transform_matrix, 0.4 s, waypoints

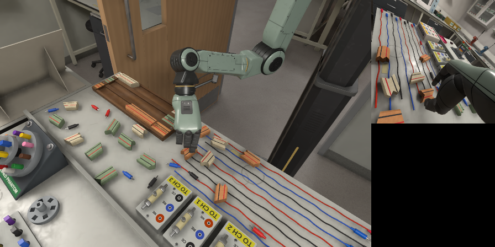R 226 421 62, 0 -1 -100, -53 85 -1, 26, tips 19 25 148, 20 88 150, 8 53 90, -13 49 80. Base. Camera 26 851 637, 32 -62 -72, -87 -49 3
matrix: -0.846 -0.534 -0.002 0.226 -0.534 0.846 -0.008 0.421 0.006 -0.006 -1.000 0.062; gripper: 0.026; thumb: 0.019 0.025 0.148; index: 0.020 0.088 0.150; middle: 0.008 0.053 0.090; ring: -0.013 0.049 0.080
base: 0.000 0.000 0.000

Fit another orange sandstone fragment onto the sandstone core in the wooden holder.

matrix: -1.000 0.005 0.005 0.226 0.005 1.000 0.002 0.421 -0.005 0.002 -1.000 0.062; gripper: 0.025; thumb: 0.020 0.025 0.148
